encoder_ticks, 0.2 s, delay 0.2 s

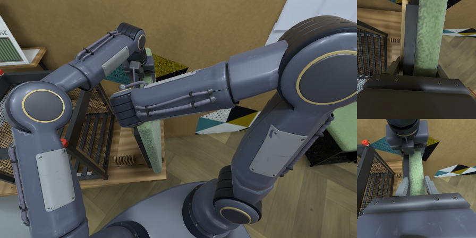R joints -44 17 4 117 -73 61 103, 446 -67 464, 73 -22 -65, -29 -96 0, 44. L joints -25 59 23 51 -43 74 30, 599 -97 403, 25 -8 -96, -29 -96 0, 76. Torso joints 577. Base. Camera 42 -28 880, 53 -22 -82, -38 -92 0
1553,2238,2094,3379,1216,2743,3218,44,1763,2721,2315,2626,1558,2893,2393,76,577,0,0,2048

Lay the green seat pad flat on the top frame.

1529,2199,2120,3300,1275,2823,3092,29,1750,2677,2324,2573,1586,2959,2375,61,578,0,0,2048
